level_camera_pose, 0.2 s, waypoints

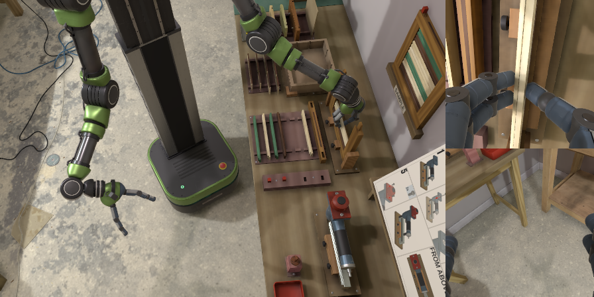R -382 1208 428, 68 56 -48, -61 6 -79, 126, tips 0 -75 146, 12 74 147, -12 74 147. L 405 1292 833, -13 99 0, 99 13 5, 7, tips 0 13 145, 12 -12 146, -12 -11 147. Base. Camera 1395, -6 87 49, 100 7 0
R405802357568556452439506421126t500500500i500500500m500500500 L601823458487599500599513505007t500500500i500500500m500500500 B500500500

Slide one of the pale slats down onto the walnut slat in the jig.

L601823458487599500599513505011t500502500i500497500m500497500
